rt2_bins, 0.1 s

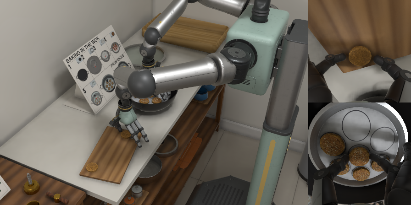R 504 41 64, -6 0 -100, -100 2 6, 42, tips 0 -31 145, 23 91 138, 0 28 147, -23 91 138. L 478 323 19, 0 0 -100, 97 -25 0, 55, tips 0 37 134, 23 -102 129, 0 -35 135, -23 -102 129. Base. Camera -202 1440 1150, 35 -72 -59, -89 -45 1

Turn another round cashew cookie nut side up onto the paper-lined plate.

0 128 128 128 128 128 128 167 128 127 128 128 128 128 128 129 128 128 128 128 128 128 127 128 128 128 175 128 125 128 128 128 128 128 131 128 128 128 128 128 128 128
